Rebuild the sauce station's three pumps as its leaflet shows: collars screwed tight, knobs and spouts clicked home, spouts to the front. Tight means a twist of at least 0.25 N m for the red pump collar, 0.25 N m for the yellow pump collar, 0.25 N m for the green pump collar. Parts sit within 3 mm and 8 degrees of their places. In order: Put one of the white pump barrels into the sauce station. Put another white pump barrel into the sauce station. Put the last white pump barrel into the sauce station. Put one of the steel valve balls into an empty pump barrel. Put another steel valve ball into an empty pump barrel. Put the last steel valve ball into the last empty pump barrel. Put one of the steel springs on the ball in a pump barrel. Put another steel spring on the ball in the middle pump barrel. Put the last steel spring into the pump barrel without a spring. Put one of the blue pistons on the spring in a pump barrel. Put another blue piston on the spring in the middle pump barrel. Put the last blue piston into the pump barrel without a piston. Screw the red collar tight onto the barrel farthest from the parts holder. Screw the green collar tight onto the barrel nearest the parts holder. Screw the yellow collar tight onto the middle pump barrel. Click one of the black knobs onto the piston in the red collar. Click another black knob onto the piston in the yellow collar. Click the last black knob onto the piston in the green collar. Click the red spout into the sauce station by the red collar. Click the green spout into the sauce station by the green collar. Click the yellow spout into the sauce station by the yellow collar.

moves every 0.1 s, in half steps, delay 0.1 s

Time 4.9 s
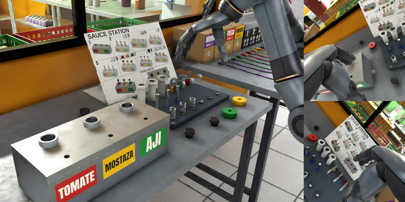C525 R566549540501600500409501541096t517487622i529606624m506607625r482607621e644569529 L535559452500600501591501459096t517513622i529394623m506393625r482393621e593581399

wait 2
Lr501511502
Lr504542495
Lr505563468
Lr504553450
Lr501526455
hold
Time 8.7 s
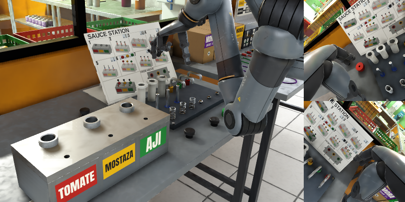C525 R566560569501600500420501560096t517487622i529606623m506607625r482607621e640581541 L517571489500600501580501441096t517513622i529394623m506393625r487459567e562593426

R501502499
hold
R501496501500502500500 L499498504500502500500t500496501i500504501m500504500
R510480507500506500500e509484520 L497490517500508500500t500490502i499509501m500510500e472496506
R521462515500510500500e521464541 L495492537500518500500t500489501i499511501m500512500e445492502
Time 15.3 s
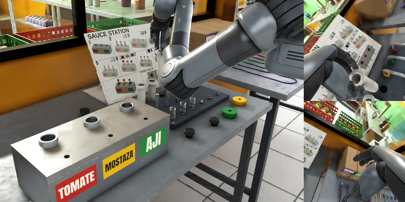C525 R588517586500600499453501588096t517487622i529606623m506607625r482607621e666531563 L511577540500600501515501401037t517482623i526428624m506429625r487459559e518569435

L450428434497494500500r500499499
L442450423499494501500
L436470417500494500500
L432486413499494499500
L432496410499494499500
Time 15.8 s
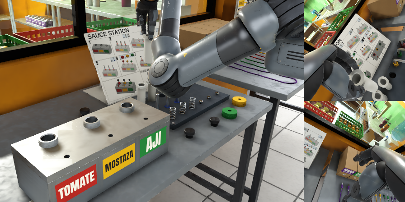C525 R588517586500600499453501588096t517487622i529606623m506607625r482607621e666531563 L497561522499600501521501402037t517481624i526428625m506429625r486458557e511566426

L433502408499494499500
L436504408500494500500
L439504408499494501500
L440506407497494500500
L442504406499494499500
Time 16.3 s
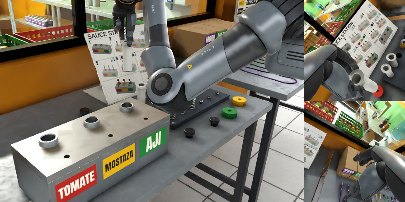C525 R588517586500600499453501588096t517487622i529606623m506607625r482607621e666531563 L479561497500600501527501404037t517481624i526428625m506429625r486457557e511568408

L444504406500494500500
L447504403500494500500
L449504401499494501500
L450504400497494500500e514502455
L453504400499494499500
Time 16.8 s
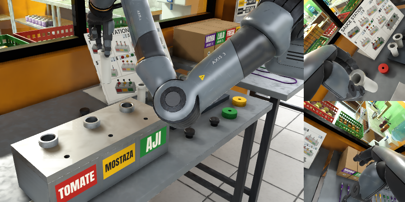C525 R588517586500600499453501588096t517487622i529606623m506607625r482607621e666531563 L464562471500600501532501405037t517481624i526428625m506429625r486457557e514568392

L456502400500494500500
L457502398499494501500
L458504397497494500500
L460504398499494499500
L461504397500492500500
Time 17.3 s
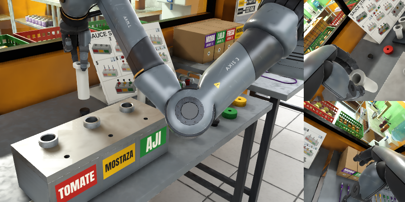C525 R588517586500600499453501588096t517487622i529606623m506607625r482607621e666531563 L452563444500600500537500407037t517481624i526428625m506429625r486457557e518568381

L461504397500492500500
L461504400500494500500
L463502401497494500500
L471502421
L480502446500498500500
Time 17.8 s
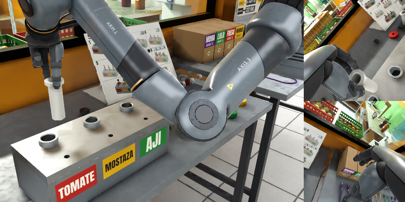C525 R588517586500600499453501588096t517487622i529606623m506607625r482607621e666531563 L441564416500600500543500410037t517481624i526428625m506429625r486457557e520564373

L489500472500498500500
hold
hold
hold
L500500500
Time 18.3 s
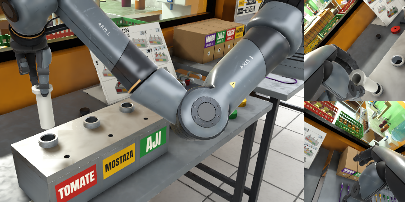C525 R588517586500600499453501588096t517487622i529606623m506607625r482607621e666531563 L438565408500600500544500410037t517481624i526428625m506429625r486457557e520562371

hold
L500506500
L497520503499500501500
L496532504
L497534503499500501500
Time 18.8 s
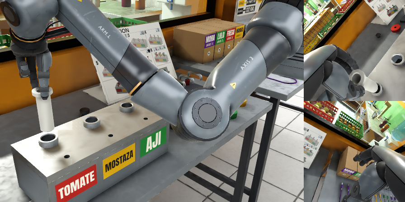C525 R588517586500600499453501588096t517487622i529606623m506607625r482607621e666531563 L438568409500600499544500410037t517481624i526428625m506429625r486457557e520563371

L499532501
L501528501
L500528500
L500536500
L500546500
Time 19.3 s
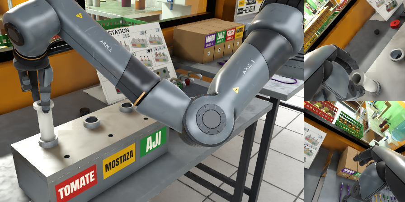C525 R588517586500600499453501588096t517487622i529606623m506607625r482607621e666531563 L437576409499600499544499410037t517481624i526428625m506429625r486457557e523566371

L500550500
L500546500
L500538500
L501532499
L500530500e511514508
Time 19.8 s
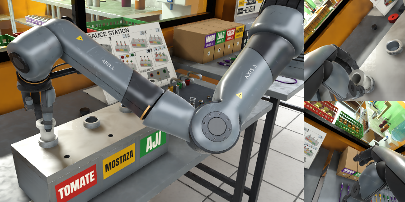C525 R588517586501600499453501588096t517487622i529606623m506607625r482607621e666531563 L437588409499600499544499410037t517481624i526428625m506429625r486457557e527570372

L500530500
L500528500
L503524500
L500512500
L500504500
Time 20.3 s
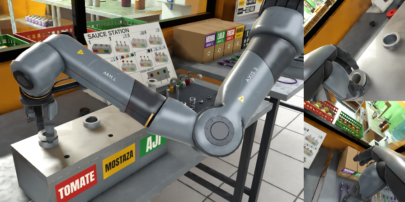C525 R588517586501600499453501588096t517487622i529606623m506607625r482607621e666531563 L437595409499600499544499410037t517481623i526428625m506429625r486457557e529573373

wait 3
Lt501487498m500508498
L500498500t500495499i500503499m500503499
Lt500501500i500499500m500499500
Lt500501500
L501498499t500501500i500498500m500498500
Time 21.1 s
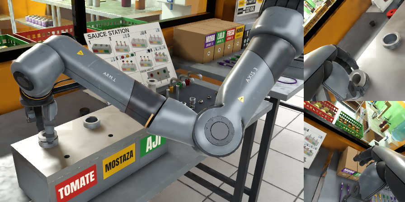C525 R588517586501600499453501588096t517487622i529606623m506607625r482607621e666531563 L437596409499600499544499410039t517483623i526428624m506428625r486457557e529573373

Lt500502500i500498500m500498500
Lt500504500i501495500m500495500
Lt500508500i501490500m500489500r500501505
Lt500506500m500491500
Lr500501505
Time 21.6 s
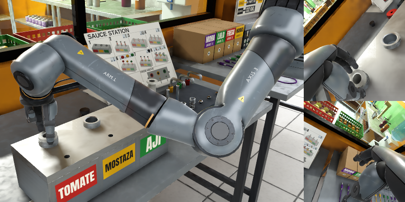C525 R588517586500600499453501588096t517487622i529606623m506607625r482607621e666531563 L437595409499600499544499410049t517487624i526422625m506422625r487458558e529573373

Lt500501500r500501505
Lr500501505
hold
hold
L500498500
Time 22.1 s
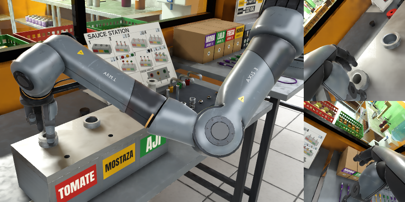C525 R588517586501600499453501588096t517487622i529606623m506607625r482607621e666531563 L437595409499600499544499410059t517491624i527416625m506416625r487460566e529573373

L499484501
L501466504
L510456527
L520456559500502500500
L529474585500504500500
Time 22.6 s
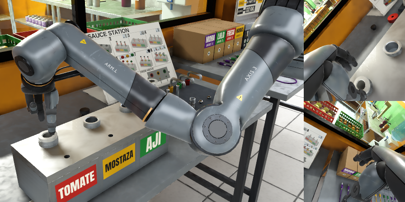C525 R588517586501600500453501588096t517487622i529606623m506607625r482607621e666531563 L439588413499600499544499410059t517491624i527416625m506416625r487460566e528572373

L533494597500504500500
L533506600500504500500
L534510602
L536510600501504499500
L536510600501504499500
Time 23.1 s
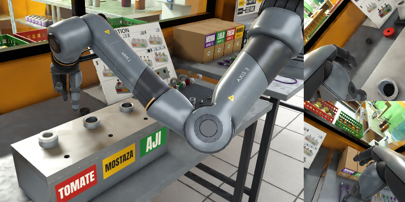C525 R588517586501600500453501588096t517487622i529606623m506607625r482607621e666531563 L448588439499600499541499409059t517491624i527416625m506416625r487460566e527575379

L537510602500504500500e497516542
L540510599500504500500e500518545
L543508599503504500500
L544510597503504500500
L547510595500504500500
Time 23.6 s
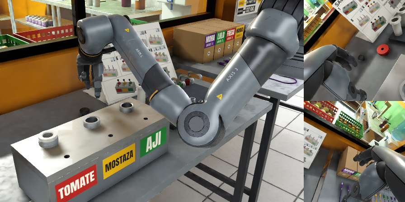C525 R588517586501600500453501588096t517487622i529606623m506607625r482607621e666531563 L459590467500600499537499407059t517491624i527416625m506416625r487460566e527579390

L549510593500504500500
L553510592500504500500
L556510592501504501500
L558510592503504500500
L560510590501504499500
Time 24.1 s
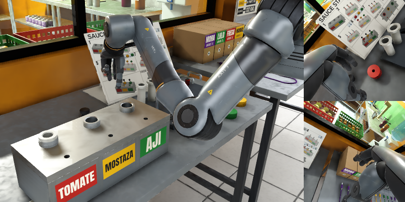C525 R588517586501600500453501588096t517487622i529606623m506607625r482607621e666531563 L473593492499600499534500406059t517491624i527416625m506416625r487460566e526582402

L560508587500504500500
L563510585500504500500
L565510585e516506555
L564510586503504500500e517504556
L563510585
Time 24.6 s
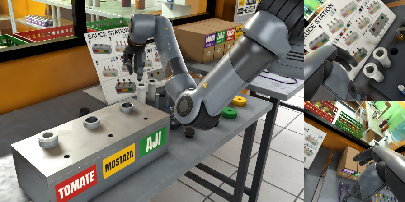C525 R588517586501600500453501588096t517487622i529606623m506607625r482607621e666531563 L490595516500600499531499405059t517491624i527416625m506416625r487460566e528583416

L560508579500504500500e504492549
L550506563500504500500e489484531
L533504544e487486518
L516504521
L506500506
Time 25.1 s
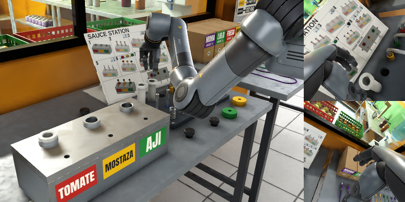C525 R588517586501600499453501588096t517487622i529606623m506607625r482607621e666531563 L503597533500600499528499404059t517491624i527416625m506416625r487460566e528580427

hold
L500500500
hold
L500510500
L501524499
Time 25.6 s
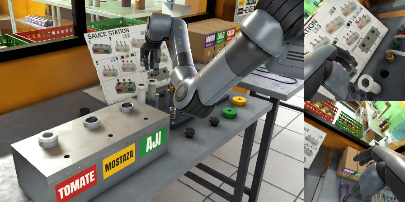C525 R588517586500600499453501588096t517487622i529606623m506607625r482607621e666531563 L503597533500600500528500404059t517491624i527416625m506416625r487460566e528580428

L501538499
L501542501
L500538500
L500530500
L500518500
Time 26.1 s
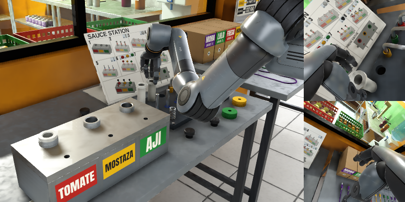C525 R588517586500600499453501588096t517487622i529606623m506607625r482607621e666531563 L503607533500600500528500404059t517491624i527416625m506416625r487460566e530582426

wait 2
Lt500498500i500502500m500502500
Lt500495500i500505500m500505500
Lt500495500m500505500
Lt500495500i500505500m500505500
Lt500496500i500505500m500506500
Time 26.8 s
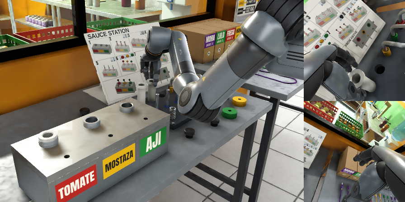C525 R588517586501600499453501588096t517487622i529606623m506607625r482607621e666531563 L504609533500600500528500404051t517487624i527420625m506420625r487460566e531583426

Lt500496500i500505500m500506500
Lt500496500i500505500m500506500
Lt500496500i500505500m500506500
Lt500501500i500505500m500501500
Lt500499500i500501500m500501499
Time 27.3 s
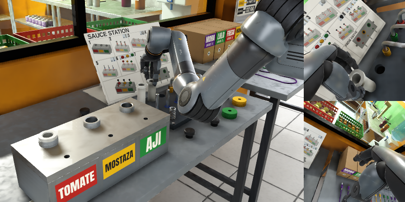C525 R588517586500600499453501588096t517487622i529606623m506607625r482607621e666531563 L503608533500600500528500404040t517483624i526426625m506427625r487460566e531582426

Lt500493499i500501499m500503498
Lt501486498i500503499m500506498r500500497
Lt501487498i500504499
L501484499i500505499m500507498r500500497
L501462499i500506499r500500497
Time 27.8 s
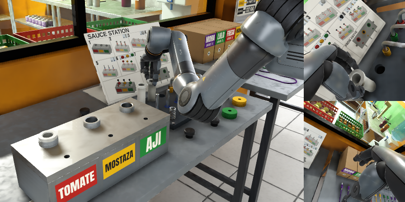C525 R588517586501600499453501588096t517487622i529606623m506607625r482607621e666531563 L503609533500600500528500404038t517482623i526427624m506428624r487459564e531582426

L499432499t501488498r500500497
L497408497
L491394492t501486498i500507499m500508498r500500497
L484394485t501485497m500509498
L470406468t501484497r500499497
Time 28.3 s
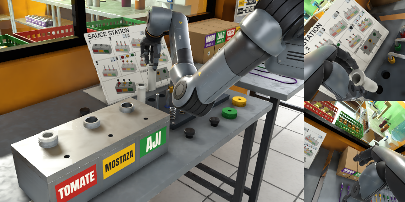C525 R588517586500600499453501588096t517487622i529606623m506607625r482607621e666531563 L503589532500600500528500404037t517481623i526428624m506428624r487459560e526579429

L454422449
L442448431r500499498
L437474418
L440490410
L447492406
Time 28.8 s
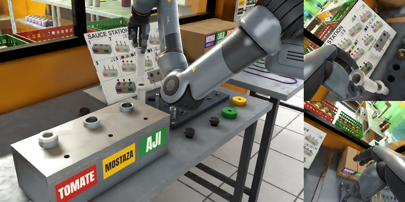C525 R588517586500600499453501588096t517487622i529606623m506607625r482607621e666531563 L490572518500600500528500404037t517481623i526428624m506428625r487458557e519575425

L454492401500500500500
L458492397
L461492397
L464492397
L467492397
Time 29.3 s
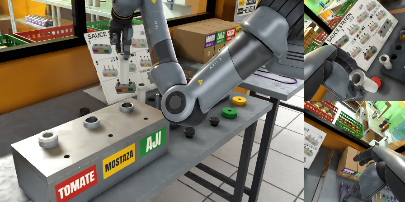C525 R588517586500600499453501588096t517487622i529606623m506607625r482607621e666531563 L477570491500600501528501404037t517481623i526428624m506428625r487458557e519577407

L468492396
L468492396
L468492396e505486429
L470492394e505476418
L470492394e508470418
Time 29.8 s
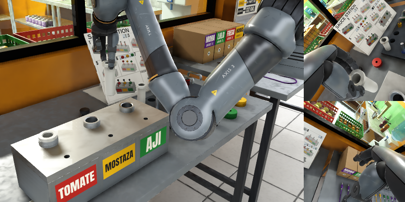C525 R588517586500600499453501588096t517487622i529606623m506607625r482607621e666531563 L468568462500600501528501404037t517481623i526428624m506428625r487458557e522576391

L470492397
L471492401e512480448
L476494422e510474448
L483496446e507478462
L491498472
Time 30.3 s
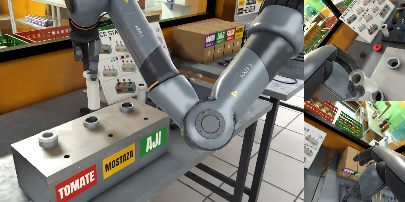C525 R588517586500600499453501588096t517487622i529606623m506607625r482607621e666531563 L461566436500600501528501404037t517481623i526428624m506428625r487458557e525570373

L499498490
hold
hold
hold
hold
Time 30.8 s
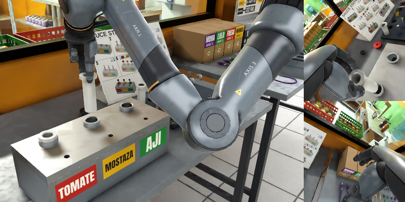C525 R588517586500600499453501588096t517487622i529606623m506607625r482607621e666531563 L460566432500600500528500404037t517481623i526428624m506428625r487458557e526568371

L501516501499502501500
L503530503499502504500
L501534501
L501528501
L501526499
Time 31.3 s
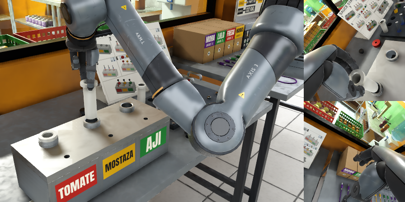C525 R588517586501600499453501588096t517487622i529606623m506607625r482607621e666531563 L460572432498600499528500404037t517481623i526428624m506428625r487458557e528570370

L500526500
L500536500
L500546500
L500548500
L501546499
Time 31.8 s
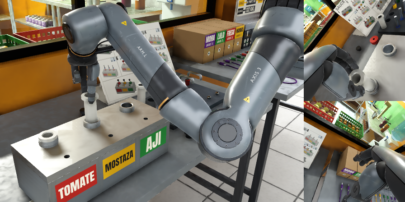C525 R588517586501600499453501588096t517487622i529606623m506607625r482607621e666531563 L460581433498600499528500404037t517481623i526428624m506428625r487458557e533573370

L501538499
L500532500
L500530500
L500530500499500501500
L500530500
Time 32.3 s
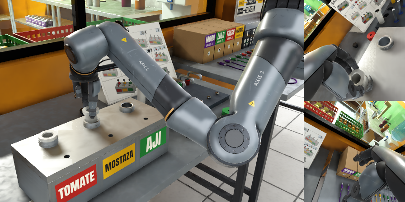C525 R588517586501600499453501588096t517487622i529606623m506607625r482607621e666531563 L460591432498600499528500404037t517481623i526428624m506428625r487458557e537576370

L500526500
L500516500
hold
hold
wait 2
Lt500488498i500506499m500506498r500499500
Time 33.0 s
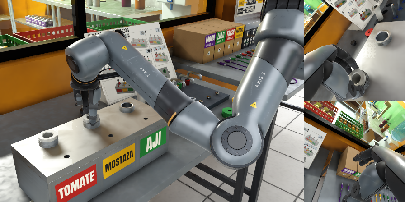C525 R588517586501600499453501588096t517487622i529606623m506607625r482607621e666531563 L460596432498600499528499404037t517481623i526428624m506428625r487458557e539577370

L500498500t500496500i500502500m500502500
Lt500501500i500499500m500499500r500501500
Lt500501500i500499500m500499500r500501500
Lt500501500i500498500m500498500
Lt500502500i500497500m500498500
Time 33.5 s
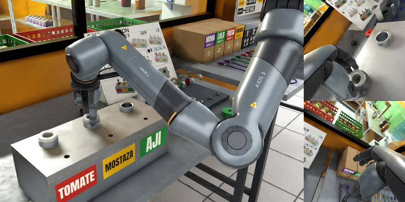C525 R588517586501600499453501588096t517487622i529606623m506607625r482607621e666531563 L460596433498600499528500404041t517483624i526426625m506427625r487459557e538577370

Lt500505500i501494500m500493500r500500502
Lt500508500i501491500m500490500r500501505
Lt500506500r500501507
hold
Lr500500505
